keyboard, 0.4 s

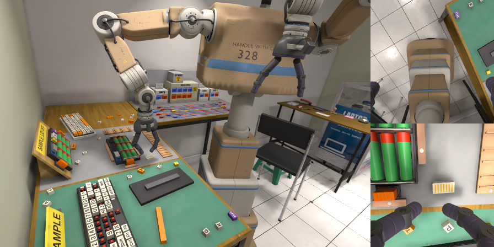R -115 424 698, 6 100 4, 88 -7 47, 24, tips 0 -21 146, 0 20 147. L 294 103 578, 0 100 0, -99 0 -10, 126, tips 0 75 146, 0 -74 147. Base. Camera 482, 4 38 92, 99 -11 0

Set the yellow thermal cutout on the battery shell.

R> d88 f1 s5 k2 e2 j3
